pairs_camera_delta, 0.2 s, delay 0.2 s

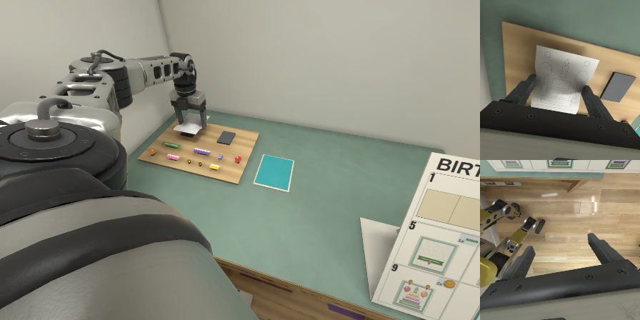R 388 279 123, 0 72 69, 100 5 -5, 100. L -178 -139 752, 0 72 69, 95 22 -22, 85. Base. Head 49 44. Camera 1324, 0 -72 -69

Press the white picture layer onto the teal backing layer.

L: position x=+76 y=+34 z=-40 rotation rx=-0.1 ry=+0.0 rz=+0.0 grip=-1 | base forward=+0 left=+0 turn_left=+0.0 | head pan=-0.1 tilt=+0.0
